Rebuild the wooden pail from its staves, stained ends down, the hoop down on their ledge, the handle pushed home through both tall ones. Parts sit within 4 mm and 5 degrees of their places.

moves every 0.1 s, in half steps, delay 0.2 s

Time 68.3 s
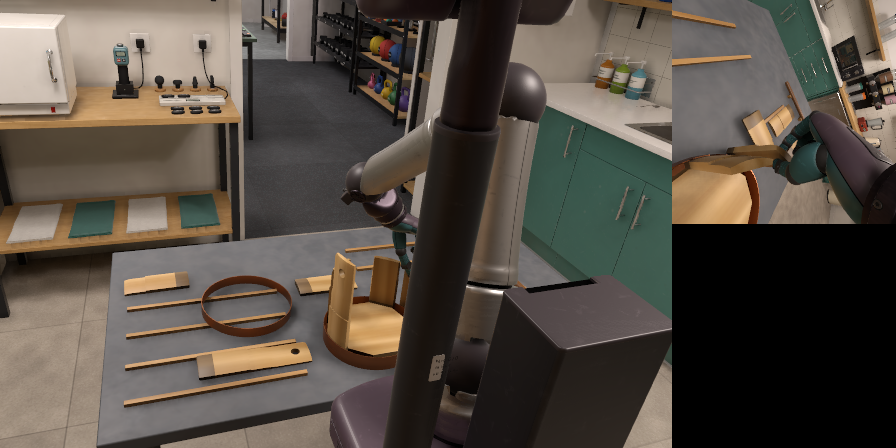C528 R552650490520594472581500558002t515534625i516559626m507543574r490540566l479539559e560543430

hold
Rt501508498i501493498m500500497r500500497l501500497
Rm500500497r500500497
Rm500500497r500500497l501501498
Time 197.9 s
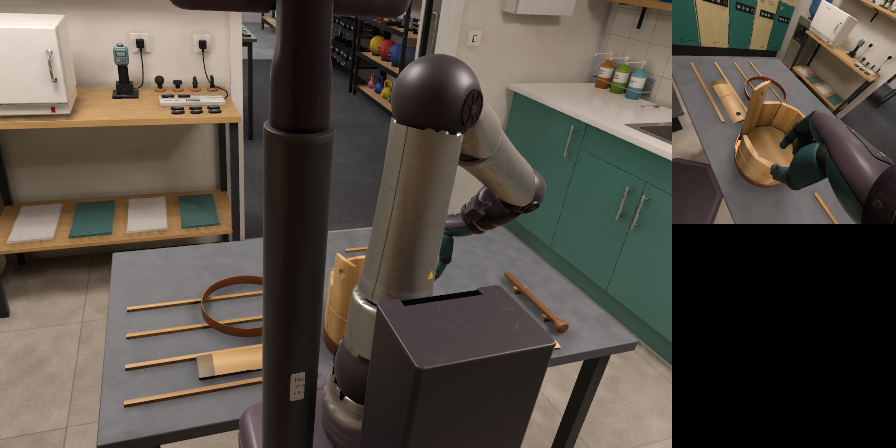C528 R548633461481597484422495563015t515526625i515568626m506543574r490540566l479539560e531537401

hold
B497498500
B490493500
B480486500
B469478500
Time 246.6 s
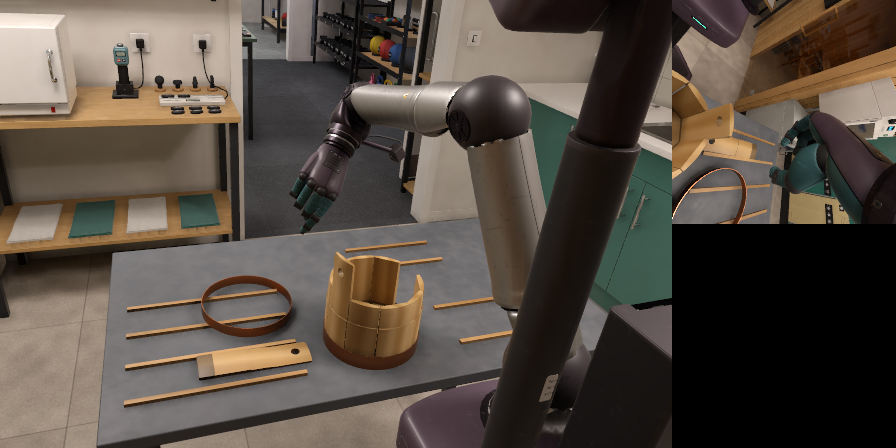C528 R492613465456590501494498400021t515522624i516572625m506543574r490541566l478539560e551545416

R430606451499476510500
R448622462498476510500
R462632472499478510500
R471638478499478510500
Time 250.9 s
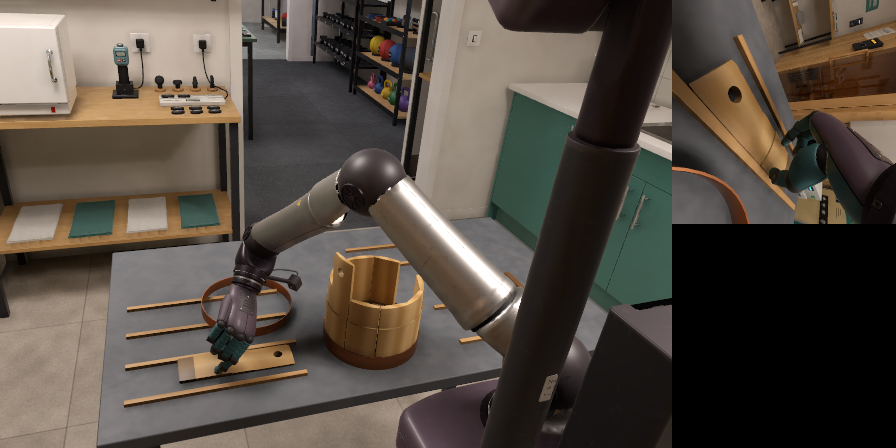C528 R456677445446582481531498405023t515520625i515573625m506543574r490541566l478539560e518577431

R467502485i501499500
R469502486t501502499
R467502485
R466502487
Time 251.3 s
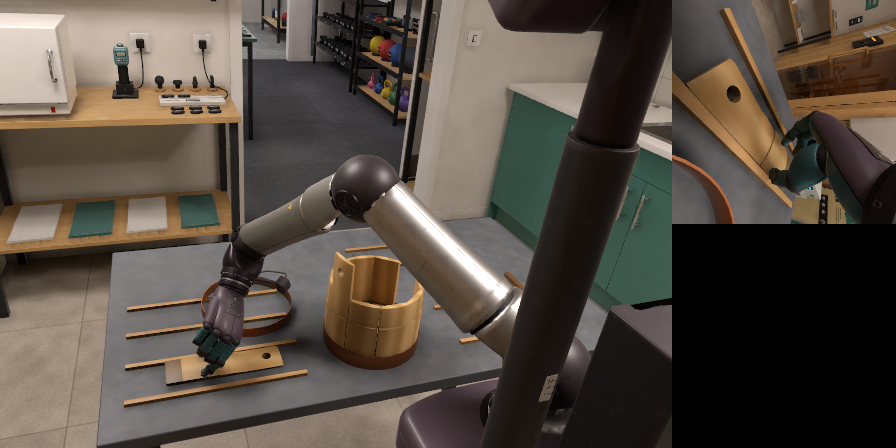C528 R450677443446582480531498405023t515520625i515573625m506543574r490541566l478539560e516579430

R466504487
R468504488t500504500i501496500r500500499
R469502486t500507499i501493499m500500497r500500497l501501497
R467502485
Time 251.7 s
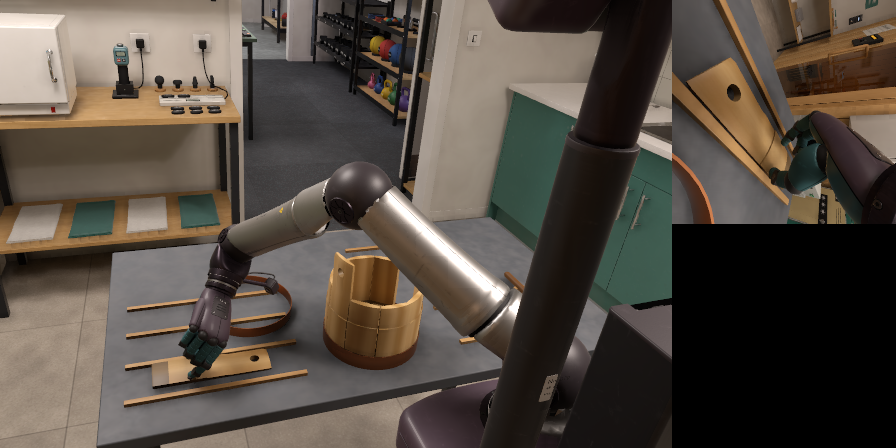C528 R444677441446582480531498405023t515520624i515573625m506543574r490541566l478539560e514582429

R467504485m500500497r500500497
R467504485m500500497r500500497l500500498
R467502485m500500497l500500498
R467502485m500500497r500500497l500500498
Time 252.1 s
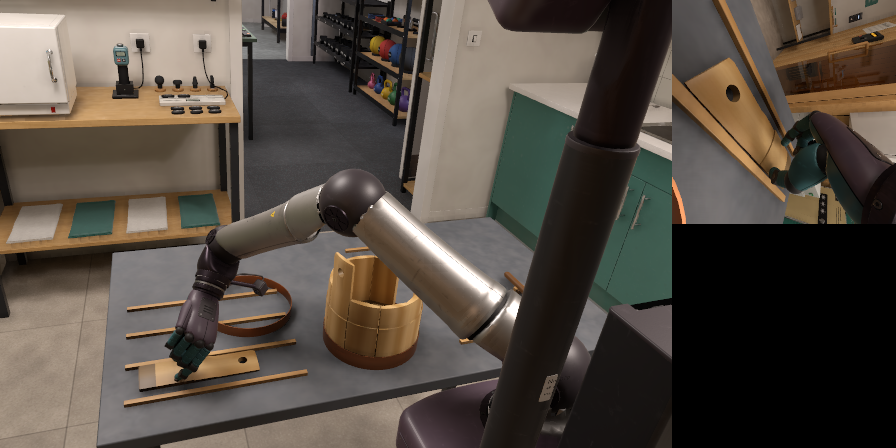C528 R440677439446582480531498405022t515521624i515573625m506543571r490541563l479540557e512584428

R467504485m500500497l501501498
R467504485
R467502485m500501498r500501498l500501498
R467502485
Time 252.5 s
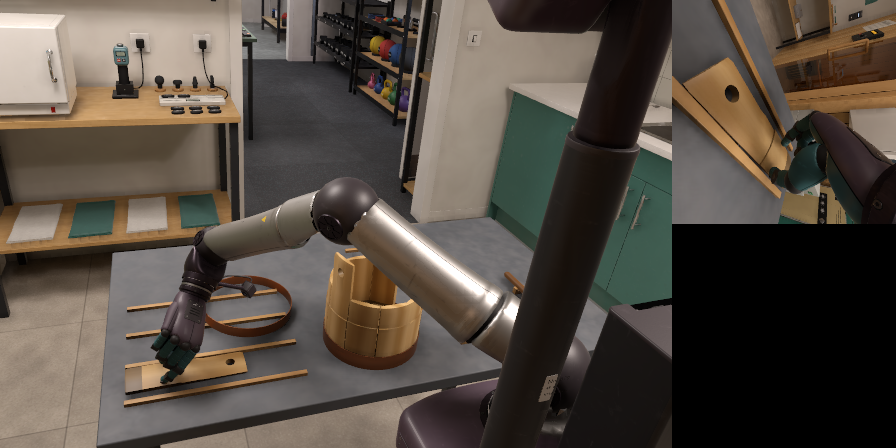C528 R433677437446582480531498405022t515521624i515572625m506543567r490540560l479540554e510588427

R466502487
R466504487
R469504486t500505499i501495499r500501500
R469504486t500504500i501496500m500500501l501500501
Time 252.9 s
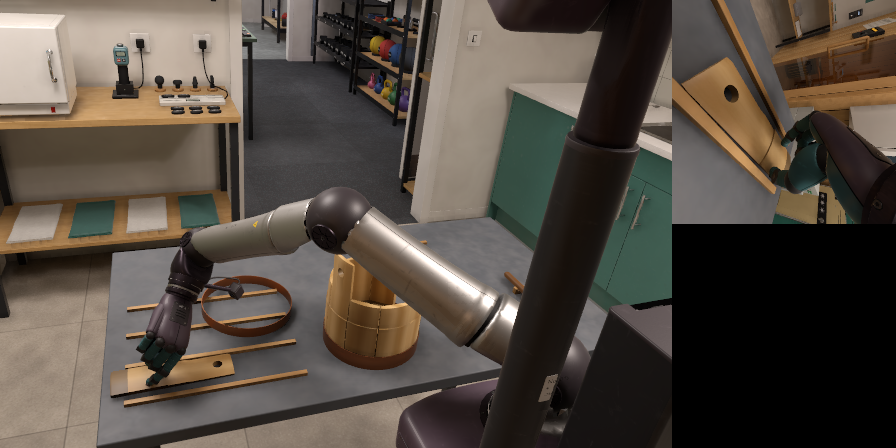C528 R428677435446582480531498405022t515521624i515572625m506544565r490541558l478541553e508592427

R467504485r500500501
R467502485t500505499
R467504485t500504499m500500501l500499501
R469504486t500503499i501498499m500500502r500500501
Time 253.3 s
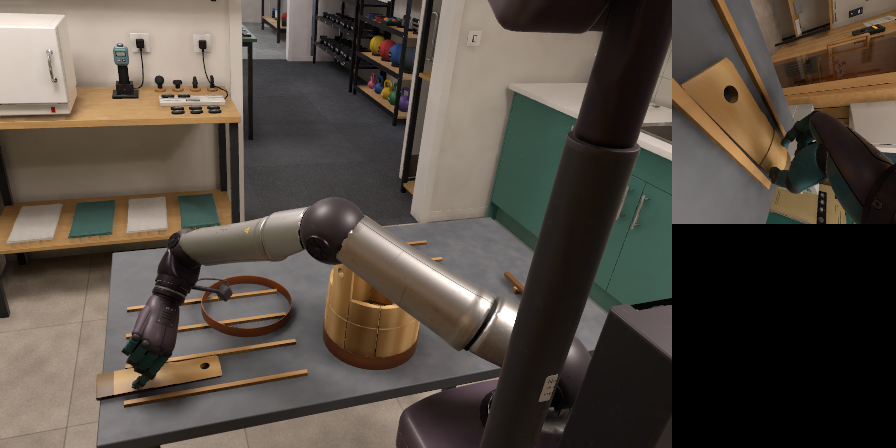C528 R422677433446582480531498405022t515521625i515572625m506544566r490542559l479541553e506596426

R467504485t500502500i501498500r500500502l500499502
R469504486t500501500i500499500m500499503
R478502490t500503500i500497500r500499502
Ri501496499m500500501r500499500
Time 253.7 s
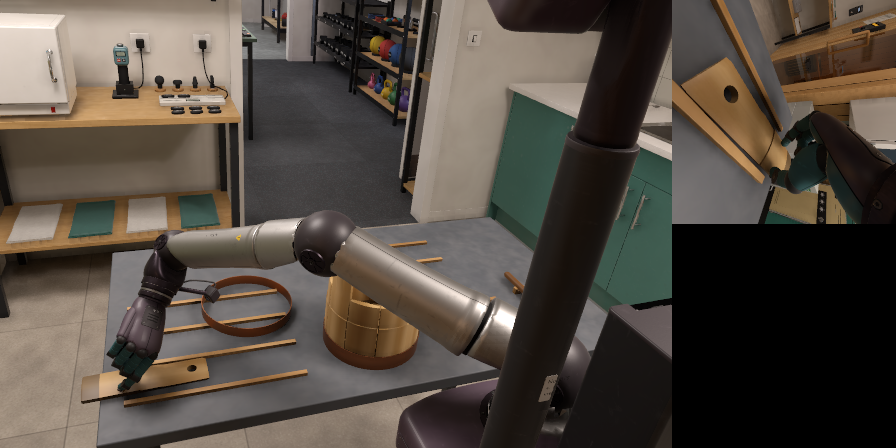C528 R417677431446582480531498405022t515521624i515572625m506544568r490541561l478540555e504602425

R497502495i501497500
Rt500502500i501498500
Rt500501500m500500501r500500501
Ri500499500l500500501
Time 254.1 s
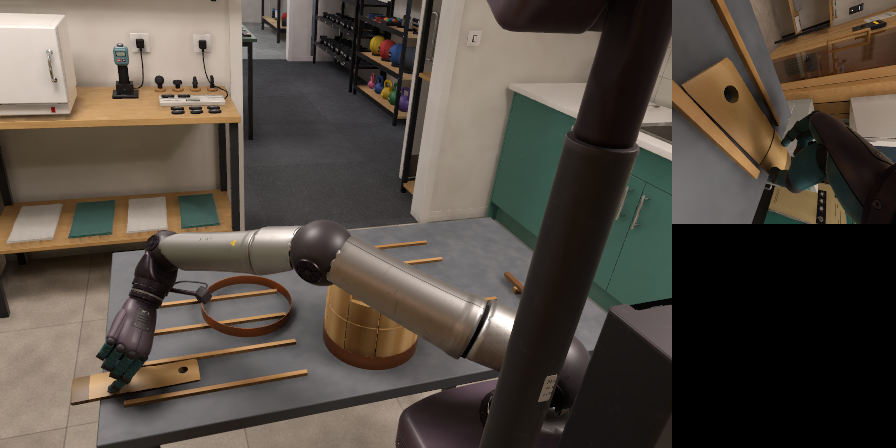C528 R414677430446582481531498405021t515521625i515572625m506544569r490540562l478540556e503603425

R500504498m500500502r500500502
R497504497t500500499i501500500m500500502l501500502
R493502494i501500500r500500502
R491502494
R491502494t501503500i501496500
Rt501506499i501494499m500500498r500500498l500500498
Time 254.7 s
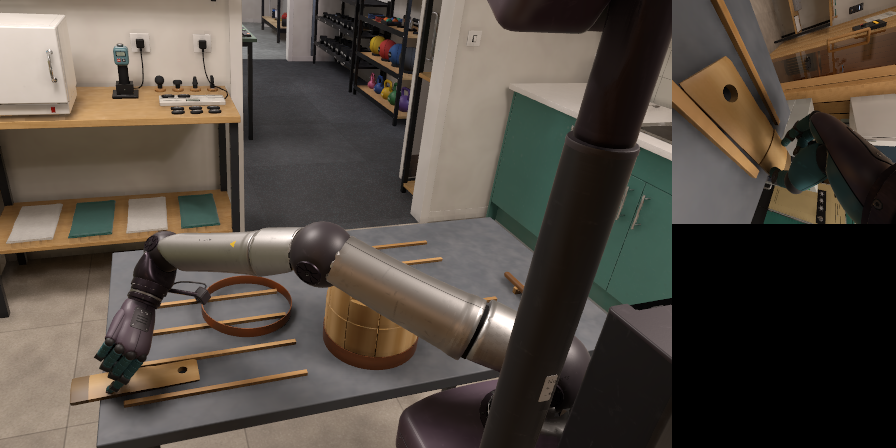C528 R413677430446582480531498405022t515521624i515573625m506543571r490540564l479540558e503605425

Ri501493499m500500497r500500497
Rm500500497l500500498
Rm500500497r500500497l500500498
Rm500500497l500501498
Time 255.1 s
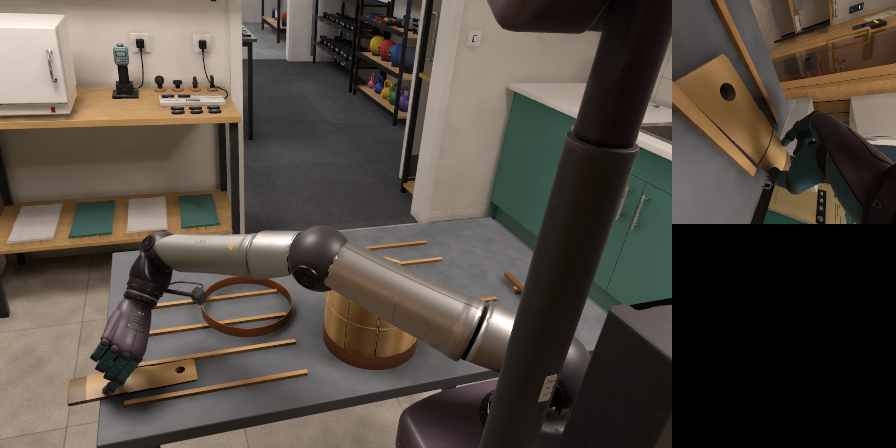C528 R412677429446582481531498405022t515521624i515572625m506544569r490540562l479540556e502606425

R502500499m500501498r500501498
R504482499500498502500
R508460500500498506500t500506500l500500499
R519440505499496512500t500499501i500503501m500500501r500500501l500500501
R529436509500494516500t499485502i499516502m500500502r500500502l500500502
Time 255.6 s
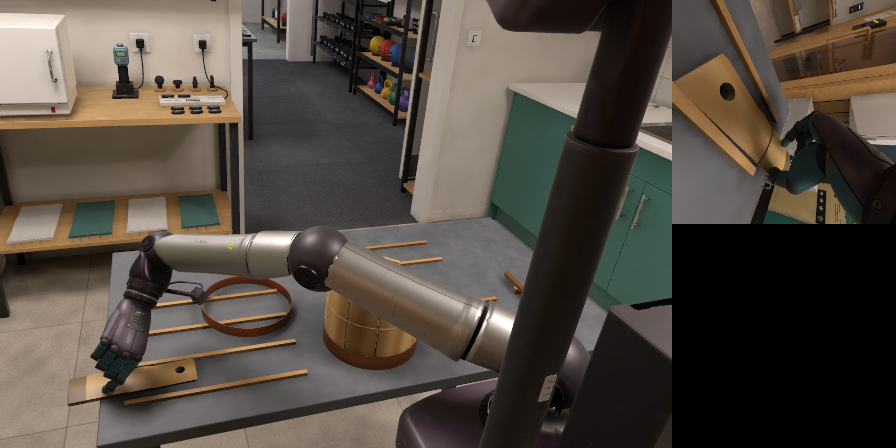C528 R412676429445581480532498405016t516524623i516567624m506544566r490541559l479541554e503605425

R529464509500494516500t499478501i499522501m500499508r500499506l500500504
R519496505499494512500t500482500i500518500
R510512501r500499504
Rl500500501
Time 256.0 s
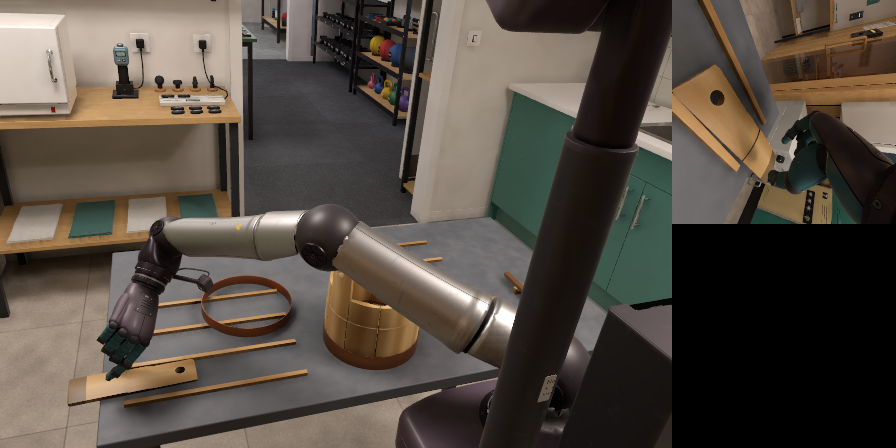C528 R415667431439576478534501406040t515509625i515585626m506543571r491540563l478541556e506595425

R504504499l501498502
hold
Rl500499501
hold
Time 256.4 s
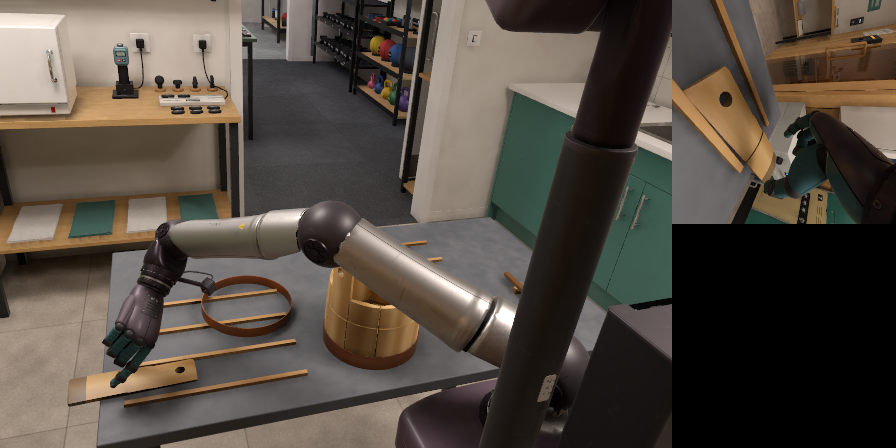C528 R416669431438575477536501407049t515503625i515591626m506543574r491540566l479539559e506595426

R502510499
R502530500502500500500
R502546500
R502550500
R502540499t500504500i500497500
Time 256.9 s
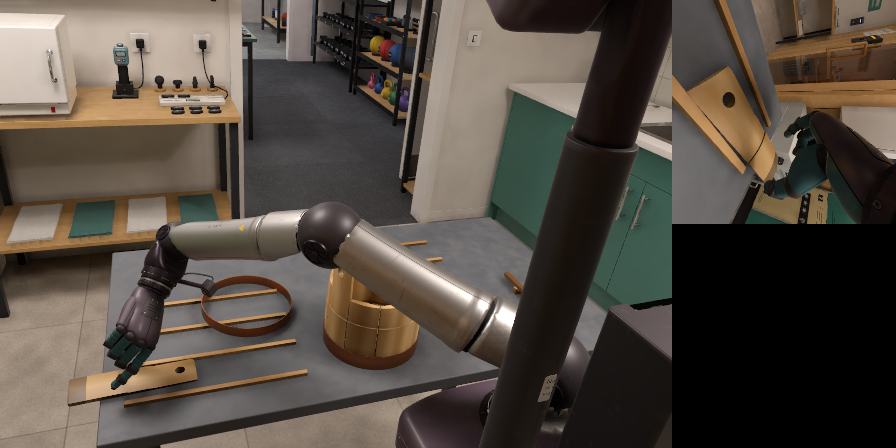C528 R416672431438575477536501407049t515503625i515591626m506543574r491540566l478539559e505598426

R502526499
R502512499t500504500
Rt500504500i500497500
hold
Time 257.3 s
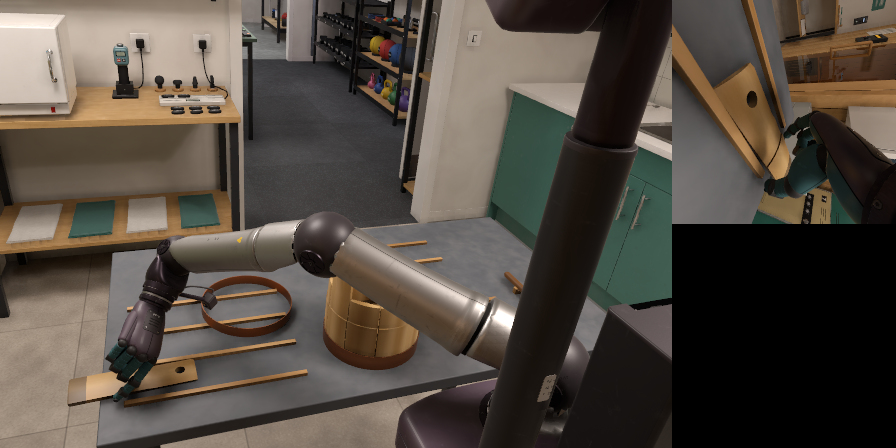C528 R416679431438575478536501407045t515506625i515588626m506543574r491540566l478539559e504601426

Rt500503500i500497500
Rt500503500i500497500
Rt500503500i500497500
Rt500503500i500497500
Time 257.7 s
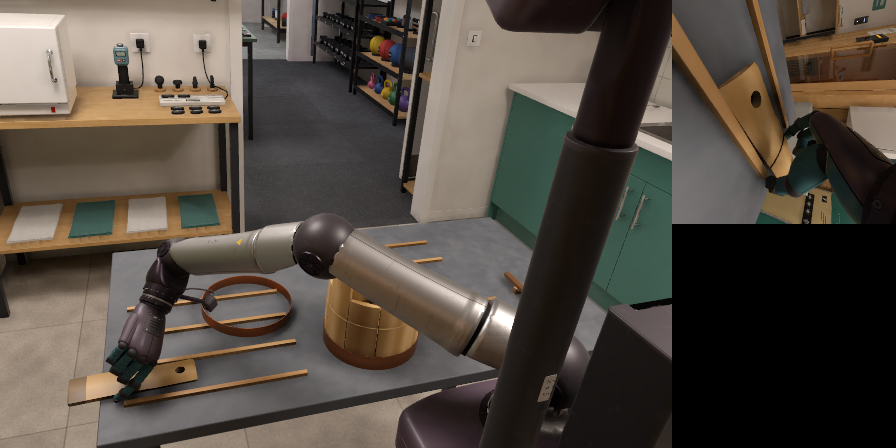C528 R416679431438575478536502407040t515510625i515585626m506543574r491540566l478539559e504601426

Rt500503500i500496500
Rt500499500i500500499
Rt500505500i500495500m500500499r499501499
Rt500511499i500490499m500500497r500500497l501500497
Rt501514498i501487499r500500497
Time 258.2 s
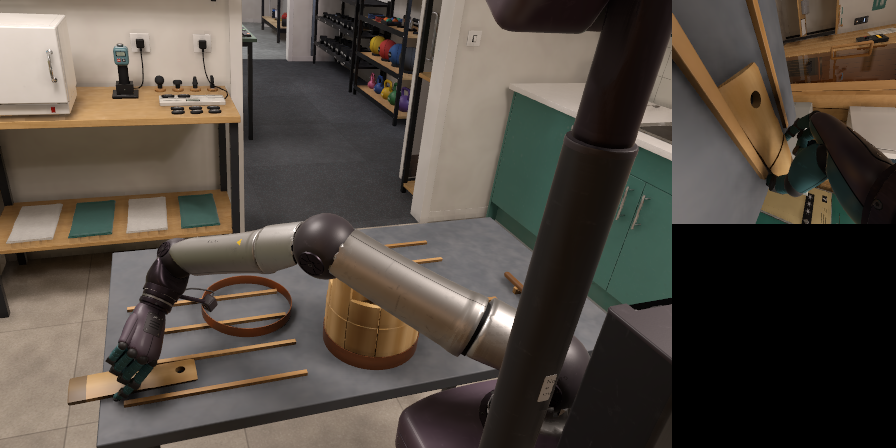C528 R416679431438575478536502407037t515511625i515583625m506543574r490540566l478539559e504601426

Rm500500497r500500497l501501497
R504496499t500516498i501485498m500500497r500500497l501501498
Rt500515498m500500497r500500497l501501498
Rm500500497r500500497l500500498
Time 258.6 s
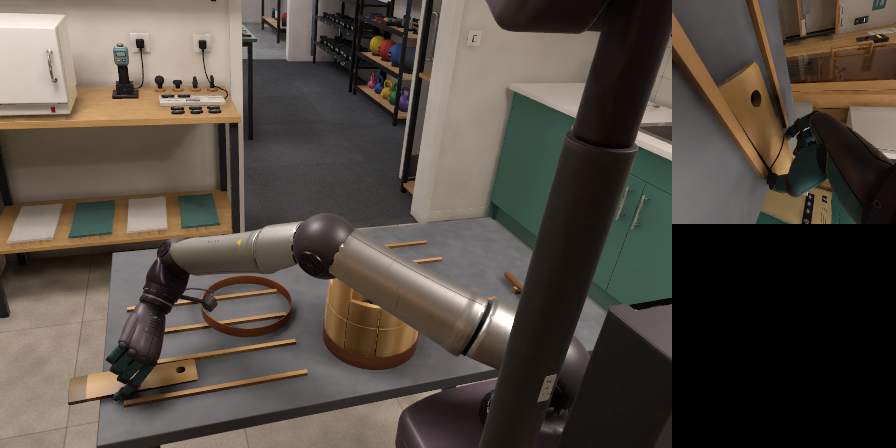C528 R416679431438575478536502407034t516513624i515582625m506543570r490540562l479540556e504601426

hold
Rm500500497r500501497l500500498
hold
R502492499m500500497l500501498
R505468505500504498500
R508438518499508498500m500501498r499501499
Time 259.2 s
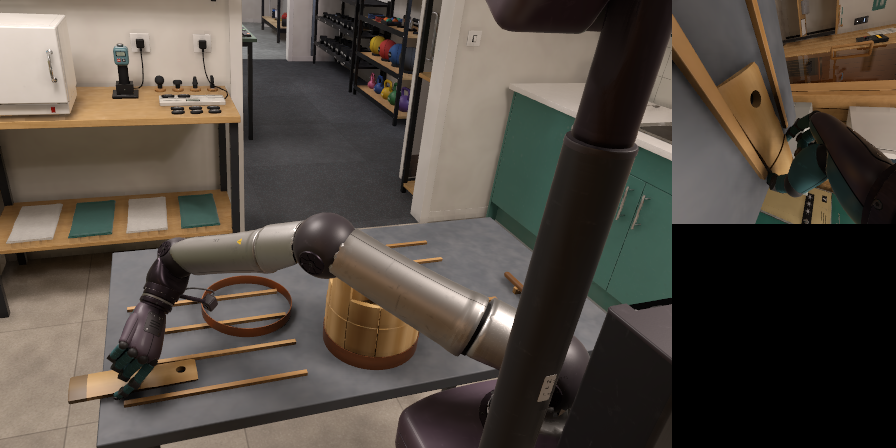C528 R416679431438575478536502407034t515513624i515581625m506544565r491541557l479540552e504601426

R516418550497518495500
R525412579493528494500
R534418602492536492500i502485499r500502499l500501499
R540422609492540492500
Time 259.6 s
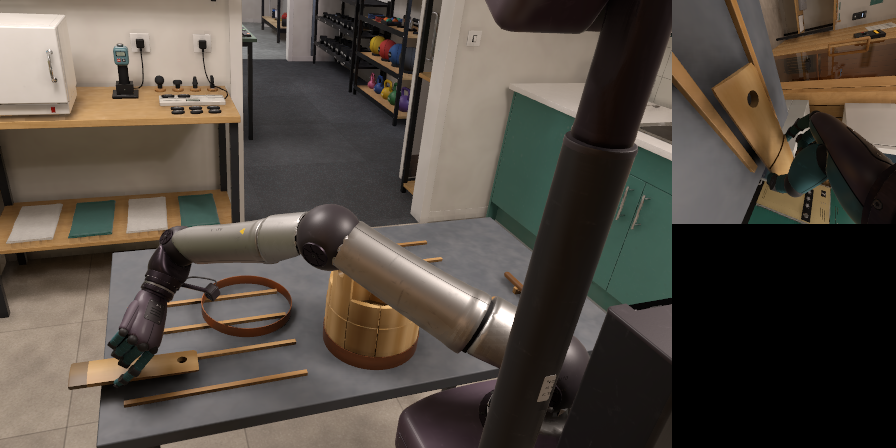C528 R417670436438576481530500405035t515513624i515581625m506544563r490542557l478541552e507594428

R545428613492540492500e545460542
R550428612489542493500
R554432613489542493500
R560432610487544493500
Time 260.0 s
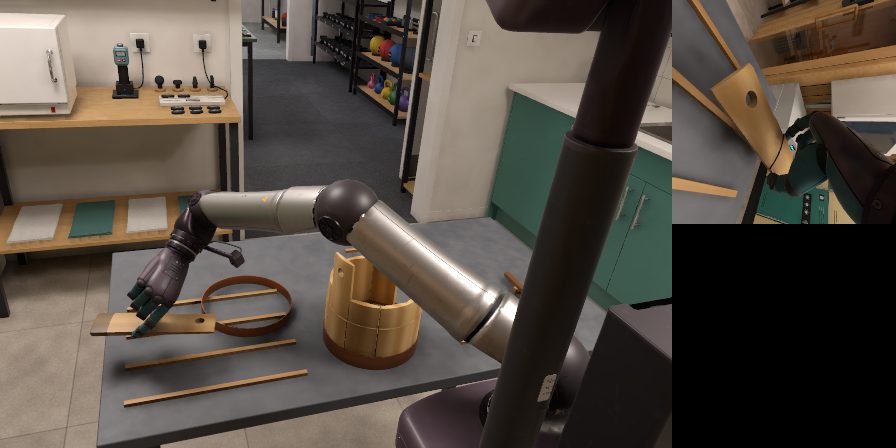C528 R422659452439578490511495401035t515513624i516582625m506545563r490543556l478542551e512588432

R565434610487544493500
R570434607487544493500
R575436604487542495500
R579440601485544494500
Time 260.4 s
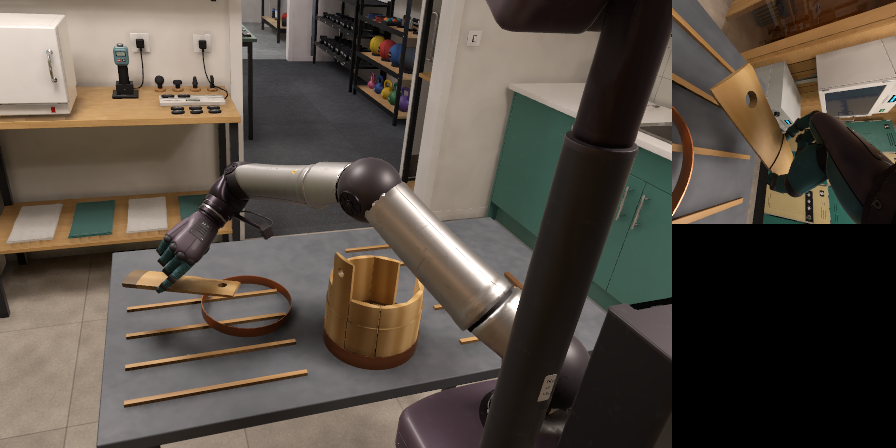C528 R433647473441581500483488402035t515513624i516582626m506545563r490543556l478542551e523580439

R588444599483544494500
R593448596481546493500
R601454590479546493500
R604462585477546492500
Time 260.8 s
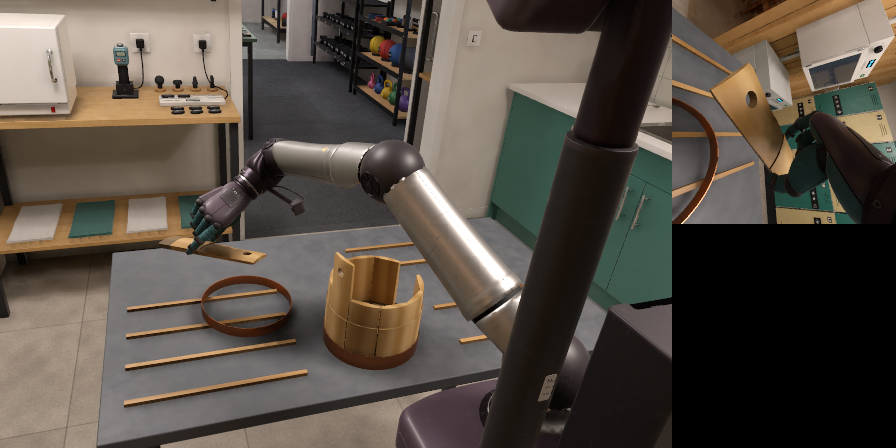C528 R444639488445583506462481410035t515513624i516582626m506545563r490543556l478542551e529575442

R608470577477544492500
R612476570475544492500
R612484562473544491500
R614488554471544491500
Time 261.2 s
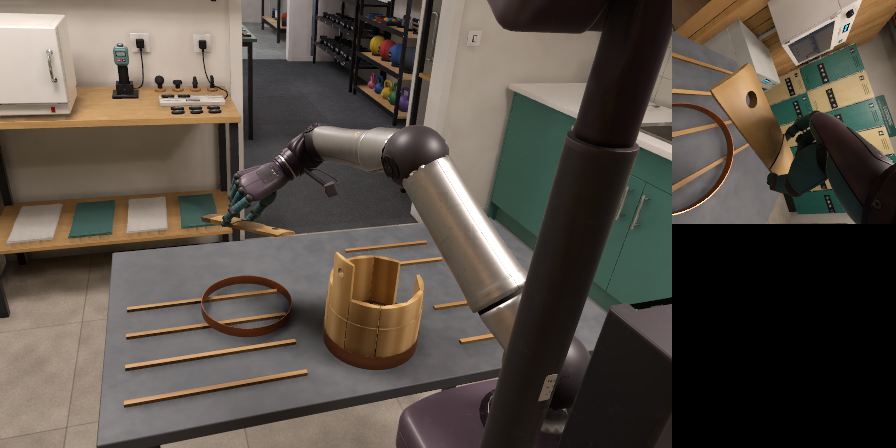C528 R463632505451587510437472428035t515513624i516582626m506545563r490543556l478542551e539569445

R612496547471542493500
R612500539469540492500
R611506533469540492500
R611510526467540492500e544484507
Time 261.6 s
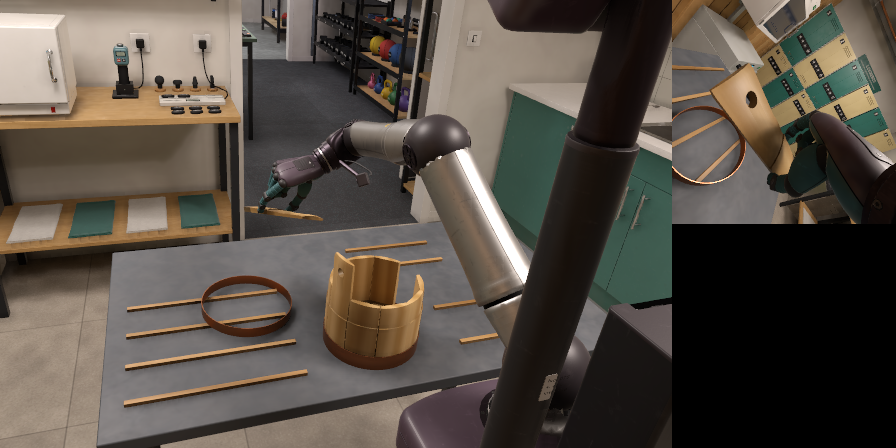C528 R481631514458590507420466451035t515513624i516582626m506545563r490543556l478542551e546566446

R609516518467540493500
R609520511467540494500
R604522504466538495500t502515498m500501500
R604526498464538495500
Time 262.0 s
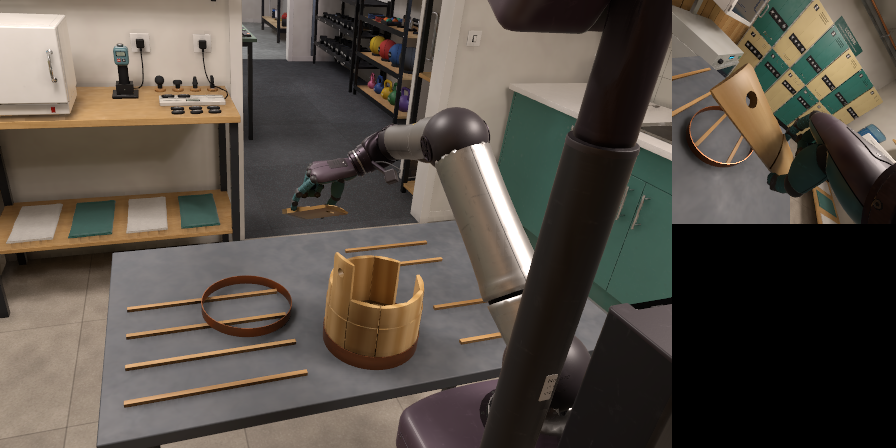C528 R499633518462593499410463477035t515513624i516582626m506545563r490543556l478542551e553563447

R599530492464536497500
R597530486464536497500
R594532481462536496500
R591534476462534496500
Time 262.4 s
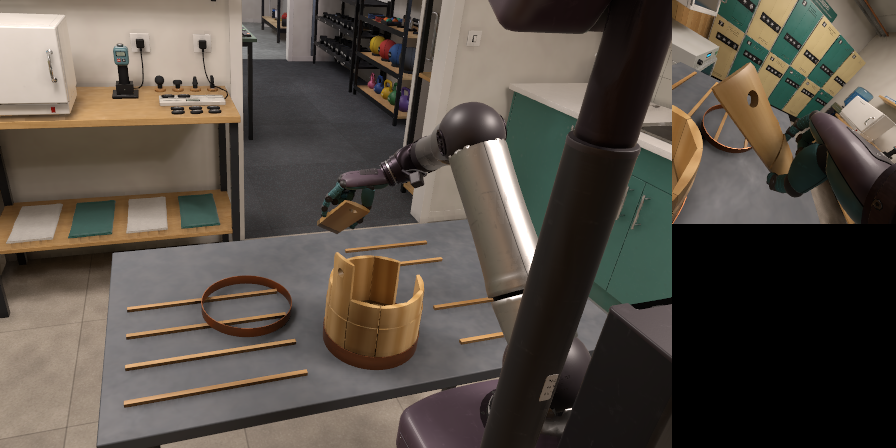C528 R515638517463592488407463505035t516513624i516582626m506545563r490543556l478542551e558561447

R588534471461534498500
R585534468461534498500
R582532463463536499500
R578532460463536501500
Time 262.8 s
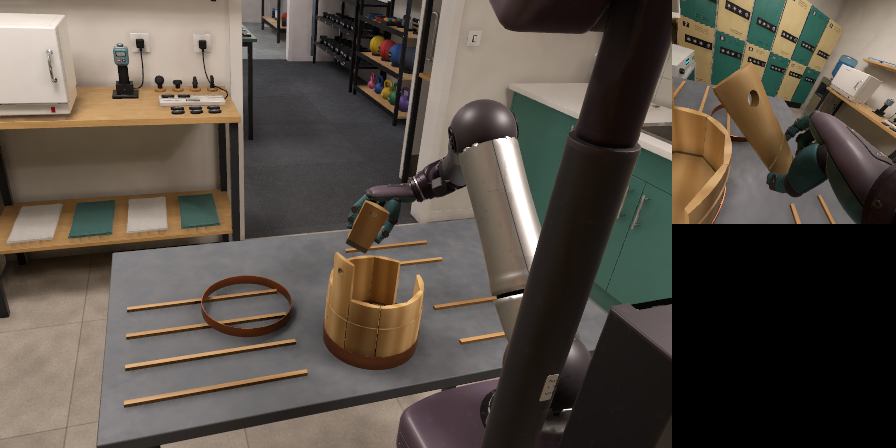C528 R530643513460589476410468531035t516513624i516582626m506545563r490543556l478542551e562560448

R575530457463534501500
R572530454462534503500
R566530451462534503500
R563530448460534504500
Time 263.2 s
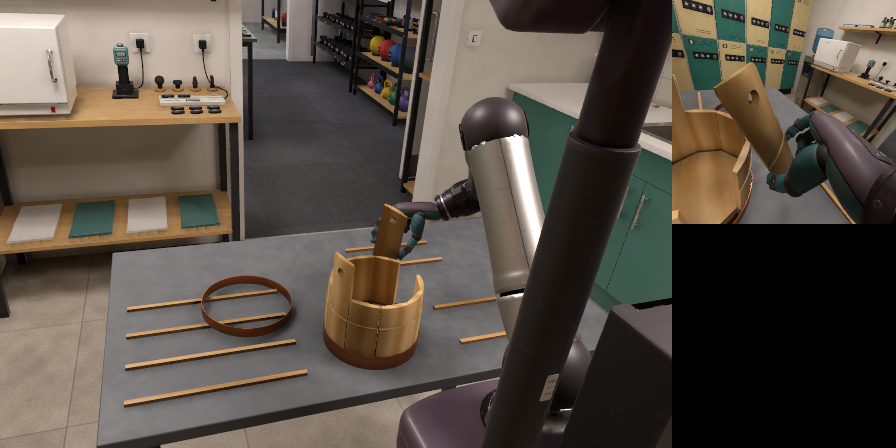C528 R542648506454582466419477554035t516513624i516582626m506545563r490543556l478542551e565559448

R560530445460534504500
R554532444462534505500
R540538450470528503500
R523540458479520503500
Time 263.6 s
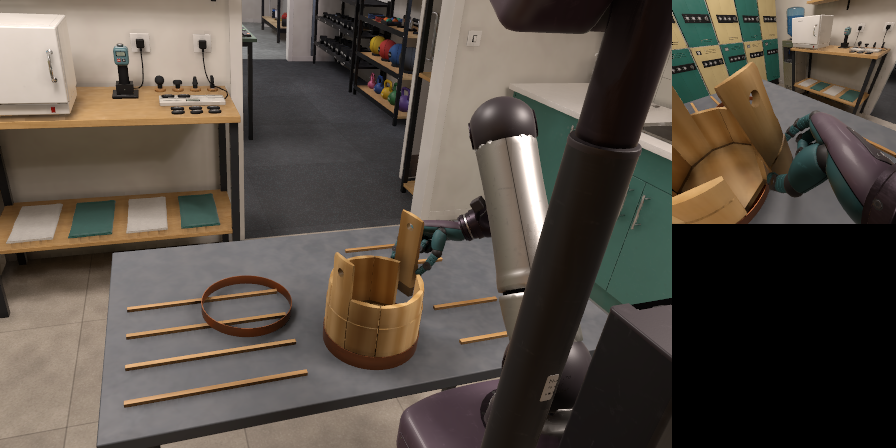C528 R552653498445572459432490573035t516513624i516582626m506545563r490543556l478542551e569559448

R509530473
R503516486494504500500
hold
hold
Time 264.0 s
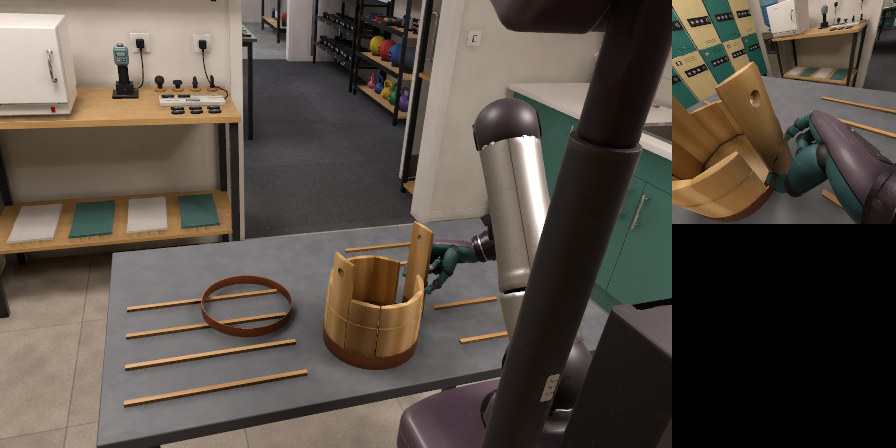C528 R556659492439566457441498581035t516513624i516582626m506545563r490543556l478542551e570560450

hold
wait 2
R499500498
hold
hold
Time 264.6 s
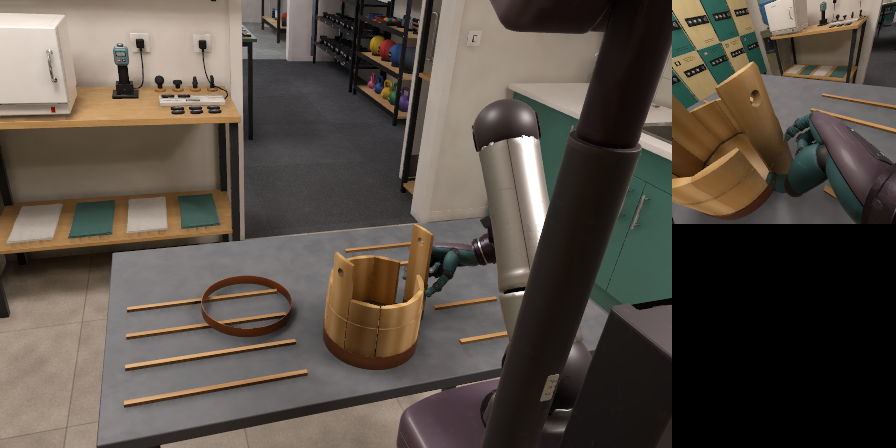C528 R556659491439566456441499581035t516513624i516582626m506545563r490543556l478542551e570560450

R499500498
R497504497501500502500
R495506495
R496508493
R496508493500500502500
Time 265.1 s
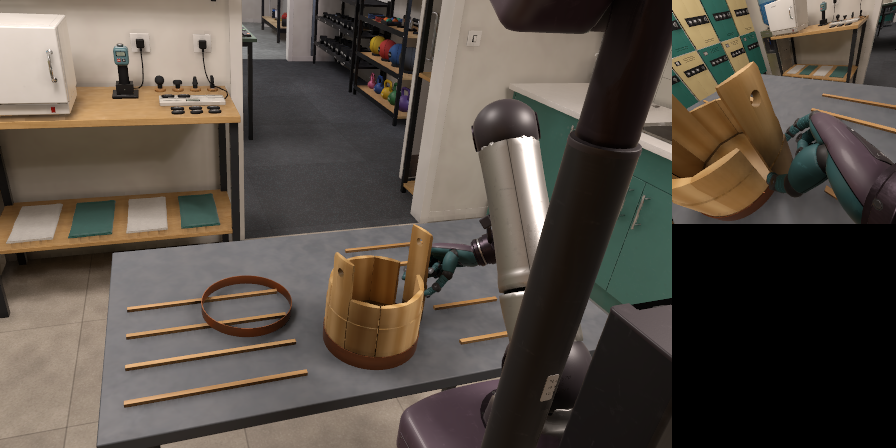C528 R555660491439566457441498581035t516513624i516582626m506545563r490543556l478542551e570560450

R496508493
R497508495500500502500
R499508496
R499506498
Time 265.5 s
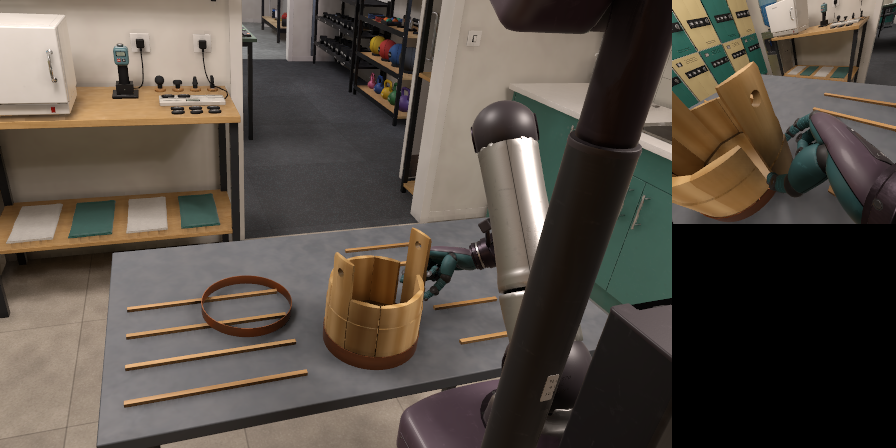C528 R554661490438565456441498581035t516513624i516582626m506545563r490543556l478542551e569561451

R500504498
hold
hold
R500500498
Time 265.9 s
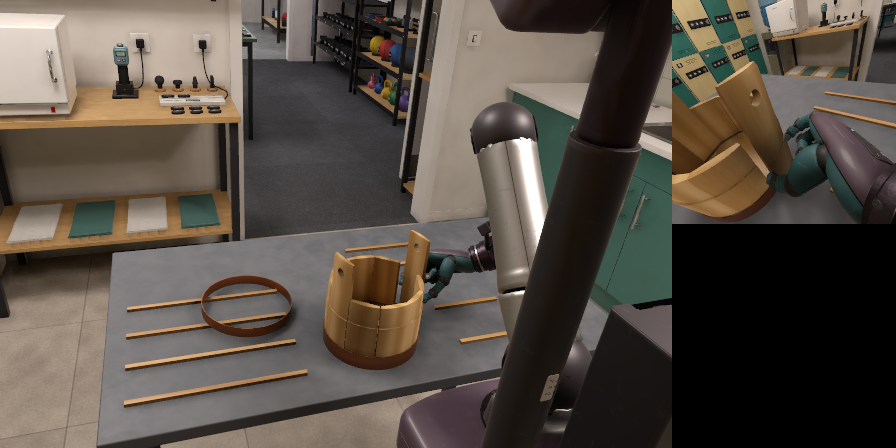C528 R554662490438565457441498581035t516513624i516582626m506545563r490543556l478542551e570562452

hold
Rt500513499i500487499
Rt500510499i500489499
Rt499508499i500491499
Rt499507500i500493500l500500501
Rt499506500i500494500m500499501r500499501
Rt499506500m500499502r500499502l501499502
Rt499505500i500495500m500499503r500499502
Rr500499502l501499502
Rm500500502r500499502
Rt499502500i500498500m500500501r500500501
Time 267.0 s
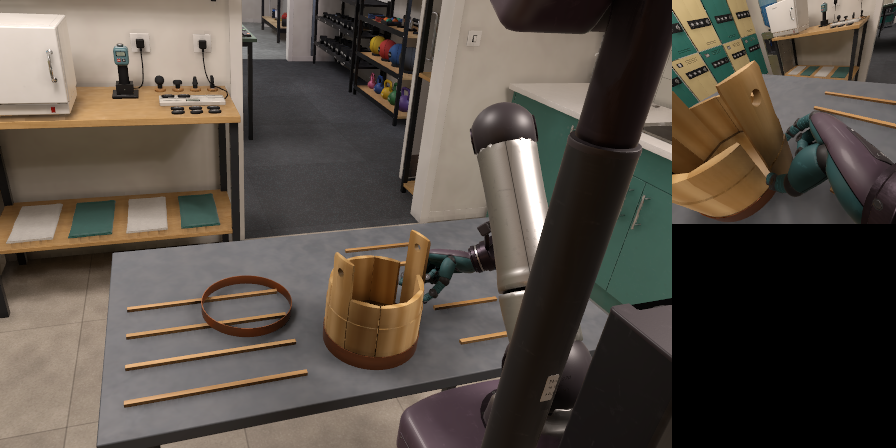C528 R554662490438565456441498581036t516513625i515582626m506544566r490542558l479541553e570562452

Rt501500500i501500500m500500499r500501499l500500499
Rt500498500i500502500
Rt500496500i500504500
Rt500490500i500509500m500500502r500499501l500500501
Rt500492500i500506500m500499505r500498503l500500503
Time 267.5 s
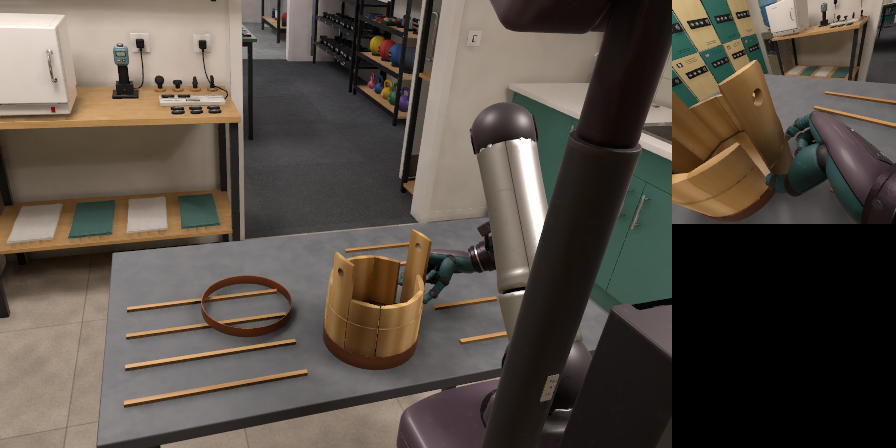C528 R554662490438565456441498581038t516511625i515584626m506544565r490542558l478541553e570562452

Rt499495500m500500506r500499503l500499503
Rm500500506l500500503
Rm500500504r500500502l500500502
Rr500500502
